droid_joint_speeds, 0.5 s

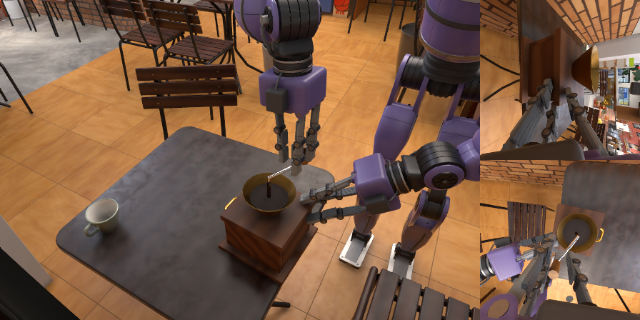R joints 59 59 -36 99 71 -91 49, 578 -216 977, 10 11 -99, -10 -99 -12, 30. L joints 68 34 -79 84 -119 11 -92, 560 -172 845, 30 -80 -53, 18 -49 85, 22. Torso joints 508. Camera 1042 -33 1401, -63 -41 -66, -51 86 -5

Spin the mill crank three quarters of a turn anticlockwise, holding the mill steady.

[-0.07, 0.23, -0.03, 0.06, 0.10, 0.09, -1.20, 0.77, 0.00, 0.00, 0.00, 0.00, 0.00, 0.00, 0.00, 0.93, 0.000]
